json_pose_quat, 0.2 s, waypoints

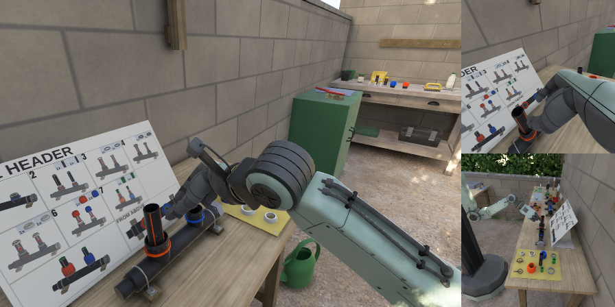R 637 150 174, 54 46 -71, 65 -76 0, 25, tips 20 25 149, 19 86 150, 8 53 79, -14 50 70. Base. Camera 287 359 475, 63 -65 -43, -71 -70 2
{"arm": {"position": [0.637, 0.150, 0.174], "rotation": [0.133, -0.866, -0.321, -0.359], "gripper": 0.025, "thumb": [0.020, 0.025, 0.149], "index": [0.019, 0.086, 0.150], "middle": [0.008, 0.053, 0.079], "ring": [-0.014, 0.050, 0.070]}, "base": [0.000, 0.000, 0.000]}

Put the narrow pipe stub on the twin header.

{"arm": {"position": [0.633, 0.096, 0.176], "rotation": [0.119, -0.877, -0.290, -0.363], "gripper": 0.029, "thumb": [0.020, 0.022, 0.149], "index": [0.019, 0.089, 0.150], "middle": [0.008, 0.052, 0.087], "ring": [-0.014, 0.048, 0.078]}}
